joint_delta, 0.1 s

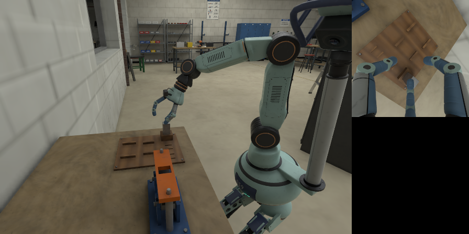R joints 43 -13 116 37 46 27, 385 -221 158, 53 -6 -85, 0 -100 7, 65, tips 0 -40 146, 35 20 147, -35 20 147. Torso joints 108. Base. Camera 656 515 516, -38 -83 -41, -91 42 0

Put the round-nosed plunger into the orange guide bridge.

R592486558587479451500t500500500i500500500m500500500 B500500500
